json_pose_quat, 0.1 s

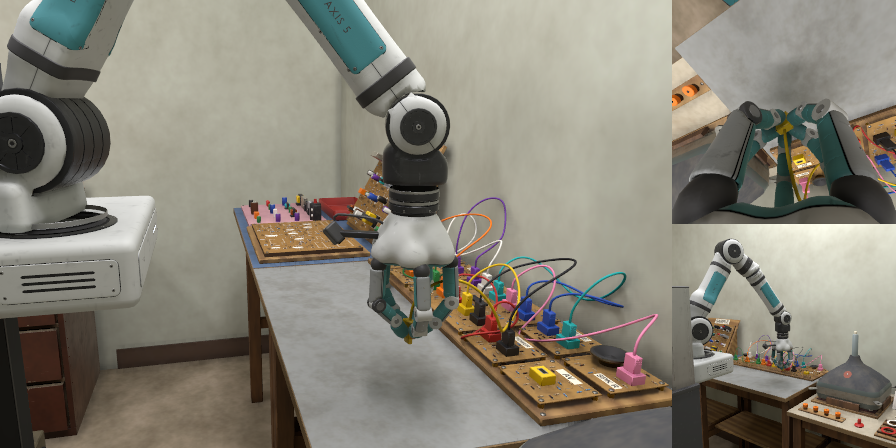R 485 -126 97, 1 1 -100, 99 17 1, 8, tips 0 -11 144, 15 -1 140, 7 11 141, -7 11 141, -14 -1 140. Base. Camera 237 -723 373, 24 95 -22, 97 -25 0
{"arm": {"position": [0.485, -0.126, 0.097], "rotation": [0.001, -0.644, -0.765, -0.009], "gripper": 0.008, "thumb": [0.000, -0.011, 0.144], "index": [0.015, -0.001, 0.140], "middle": [0.007, 0.011, 0.141], "ring": [-0.007, 0.011, 0.141], "little": [-0.014, -0.001, 0.140]}, "base": [0.000, 0.000, 0.000]}

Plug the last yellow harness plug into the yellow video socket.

{"arm": {"position": [0.546, -0.141, 0.098], "rotation": [-0.007, -0.677, -0.736, -0.022], "gripper": 0.000, "thumb": [0.000, 0.005, 0.133], "index": [-0.004, -0.001, 0.129], "middle": [-0.002, -0.004, 0.129], "ring": [0.001, -0.004, 0.129], "little": [0.004, -0.001, 0.128]}}
